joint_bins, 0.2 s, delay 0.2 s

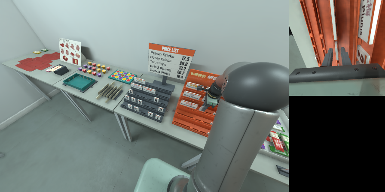R joints -18 25 -27 104 14 54 -104, 532 -24 145, 0 0 -100, 100 0 0, 22. Torso joints 532. Base. Camera 5 183 683, 62 29 -73, 42 -91 0

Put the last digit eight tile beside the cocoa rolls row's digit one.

126 123 127 124 125 136 132 51 128 128 128 128
